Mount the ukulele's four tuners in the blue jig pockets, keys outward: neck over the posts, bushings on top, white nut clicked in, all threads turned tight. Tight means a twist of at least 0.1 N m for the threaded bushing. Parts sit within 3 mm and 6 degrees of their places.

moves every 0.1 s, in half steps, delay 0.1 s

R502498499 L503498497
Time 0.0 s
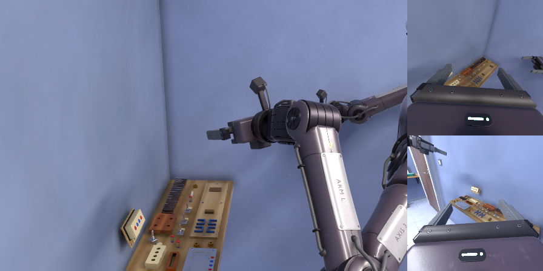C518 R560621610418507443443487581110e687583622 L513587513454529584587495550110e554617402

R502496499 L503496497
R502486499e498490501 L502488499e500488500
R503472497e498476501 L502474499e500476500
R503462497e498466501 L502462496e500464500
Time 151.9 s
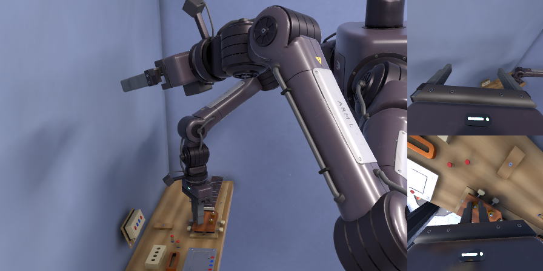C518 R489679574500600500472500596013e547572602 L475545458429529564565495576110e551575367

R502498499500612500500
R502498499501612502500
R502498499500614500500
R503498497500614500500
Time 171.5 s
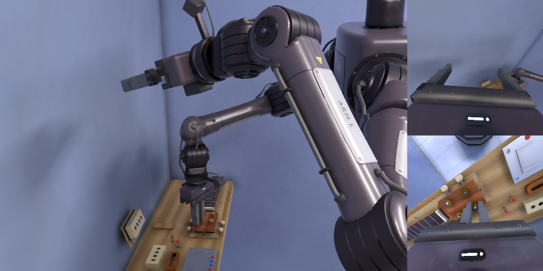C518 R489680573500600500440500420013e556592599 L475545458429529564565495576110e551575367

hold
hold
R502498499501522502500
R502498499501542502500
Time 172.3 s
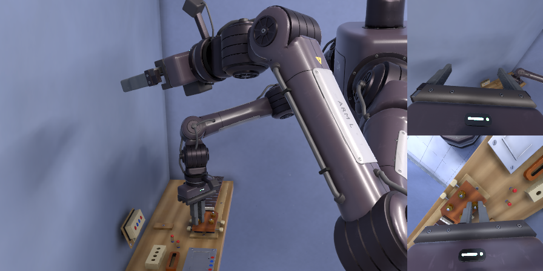C518 R489680573500600500425500434013e556593598 L475545458429529564565495576110e551575367

R502498499498544501500
R502498499498532501500
R503498500500512500500
hold
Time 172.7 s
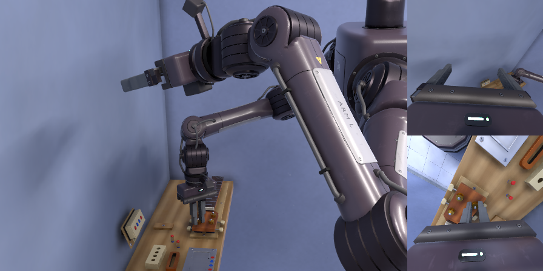C518 R489680573500600500413500451014e557594597 L475545458429529564565495576110e551575367

hold
R503498500500500500512
hold
hold
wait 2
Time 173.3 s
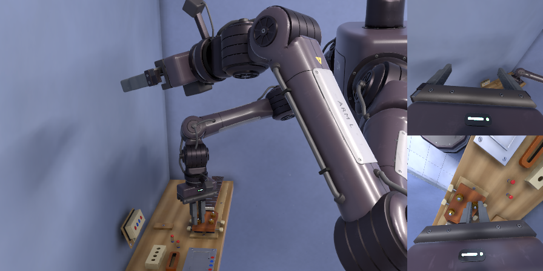C518 R489680573500600500413500451014e557594597 L475545458429529564565495576110e551575367

hold
R502494499500474500500
R502486499500428500500e489480509
R503482500500398500500e484466515
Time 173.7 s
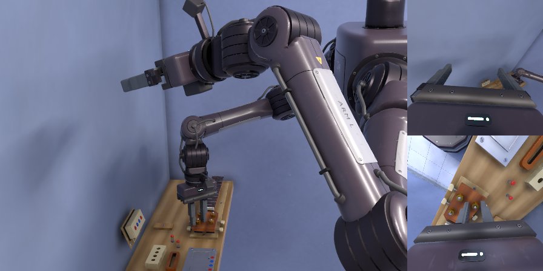C518 R489679573500600500421500439026e556592598 L475545458429529564565495576110e551575367

R501482502500388500500e484462515
R503486500500386500500e486468511
R503486500500386500500
R506488501500386500500
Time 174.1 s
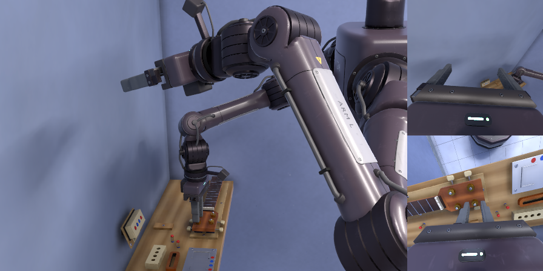C518 R489676573500600500494500400026e554585602 L475545458429529564565495576110e551575367

R507490499500386500500
R512494498500386500500
R513496500500386500500
R517498499500386500500
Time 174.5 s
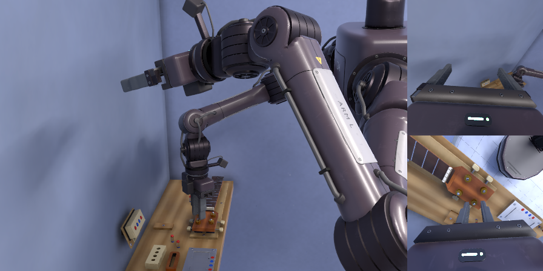C518 R491674573500600500572500430026e554581604 L475545458429529564565495576110e551575367

R517498499500386500500e498480507
R519500498500386500500e496476508
R517498499500386500500e499480508
R519498498500388500500
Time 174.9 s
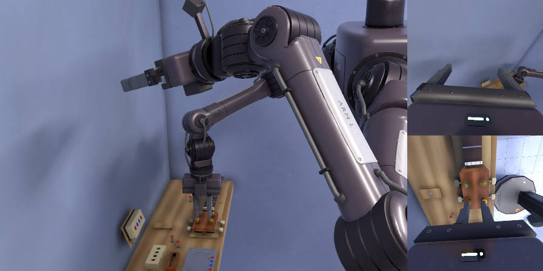C518 R494675573500600500600500509026e554577606 L475545458429529564565495576110e551575367

R519498498500388500500
R517500499500386500500
R517500499500386500500
R514498499500386500500
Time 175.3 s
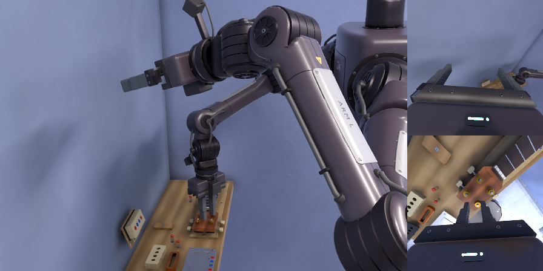C518 R498675573500600500558500581026e555574608 L475545458429529564565495576110e551575367

R512500498500386500500
R507502499500386500500
R504506499500386500500
R503508500500386500500
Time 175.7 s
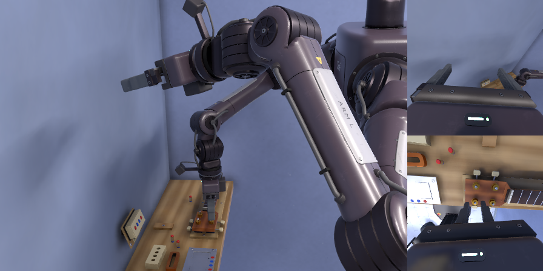C518 R499675572500600501476499597026e554571608 L475545458429529564565495576110e551575367

R503510500500386500500
R502510499500386500500
R503512500499386498500
R503510500500386500500e477480490
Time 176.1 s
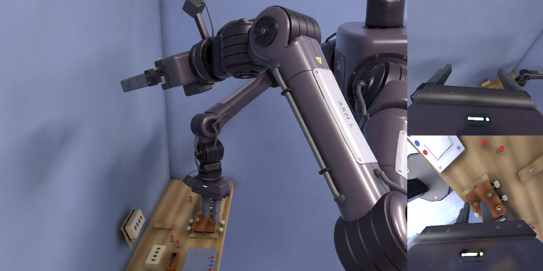C518 R499678572500600500411500545026e552569607 L475545458429529564565495576110e551575367

R501508502500386500500e477476490
R500504500500412500500
R503502500500458500500
hold
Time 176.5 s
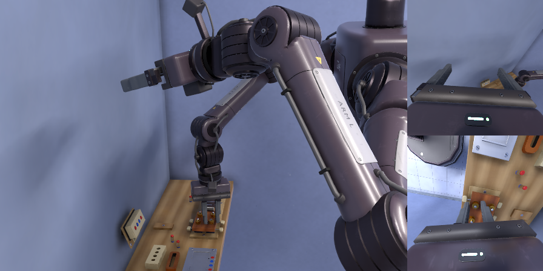C518 R499679572500600500403500476026e549566606 L475545458429529564565495576110e551575367

hold
hold
R503498500500500500497
R503498500498500501482
hold
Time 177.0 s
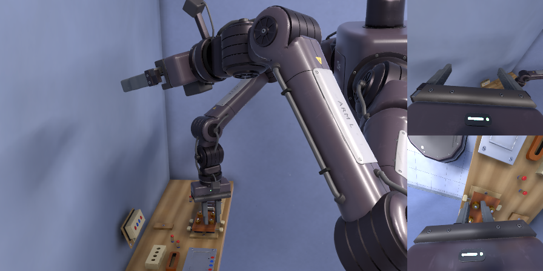C518 R499679572500600500403500474026e550566606 L475545458429529564565495576110e551575367

R502500499500500500500
R503500500
R503500500500508500500
R503500500500548500500
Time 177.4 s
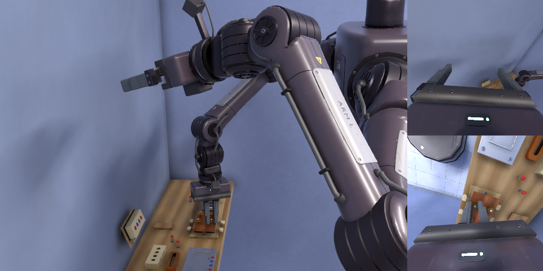C518 R499679572500600500403500477013e550566606 L475545458429529564565495576110e551575368

R503500500500590500500
R503500500500610500500
R503500500500614500500
R503500500500612500500
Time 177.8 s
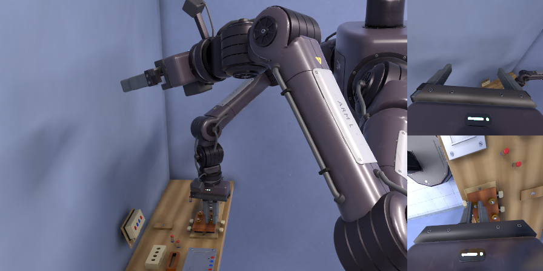C518 R499679572500600500413500550013e552570607 L475545458429529564565495576110e551575367

R503500500500612500500
R503500500500614500500
R503500500500614500500e503514497
R503500500500614500500
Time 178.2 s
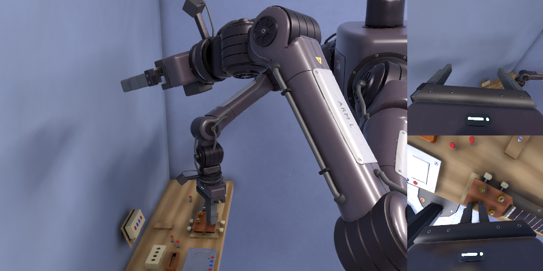C518 R499679572500600500481500598013e554573607 L475545458429529564565495576110e551575367

R503500500500614500500
R503500500500614500500
R503500500500612500500
R503500500500612500500
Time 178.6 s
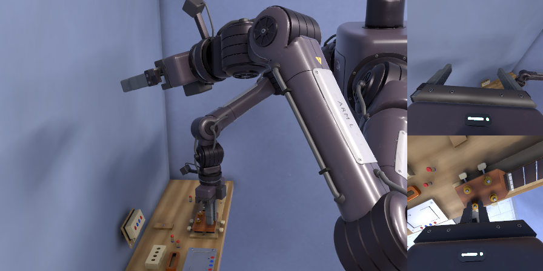C518 R499679572500600500562500579013e557577607 L475545458429529564565495576110e551575367

R503500500500614500500
R502500499499614498500e502512496
R502500499499614498500
R502500499500614500500
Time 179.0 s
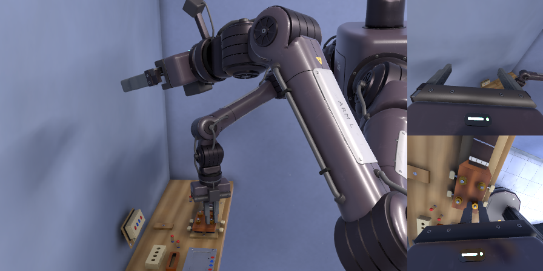C518 R499679572500600500600500505013e558580607 L475545458429529564565495576110e551575367

R503500500500614500500
R503500500500614500500
R503500500500614500500
R503500500500612500500
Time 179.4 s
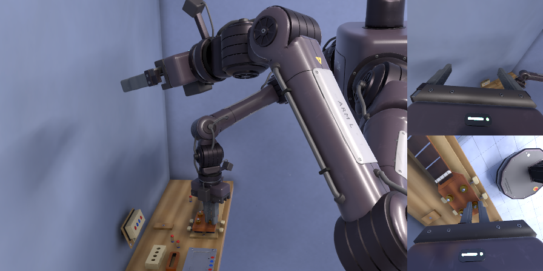C518 R499679572500600500569500427013e560584606 L475545458429529564565495576110e551575367

R503500500498612501500e503512495
R502500499500614500500
R502500499500614500500
R502500499498614501500
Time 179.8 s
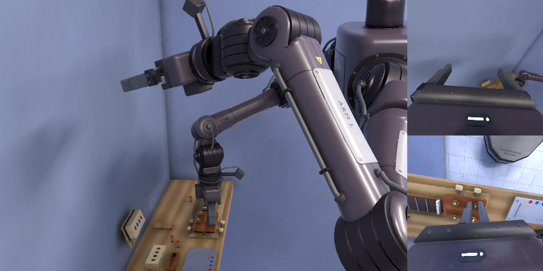C518 R499679572500600501490501400013e562587605 L475545458429529564565495576110e551575367

R503500500498606501512
R503500500498568501500
R503500500500526500500
R502500499500506500500
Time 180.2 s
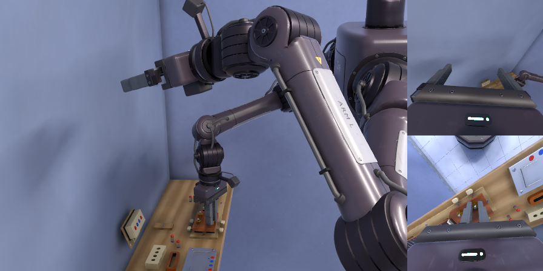C518 R499679572500600500442500419013e563590604 L475545458429529564565495576110e551575367

hold
R502498499
hold
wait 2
R501498502500450500500
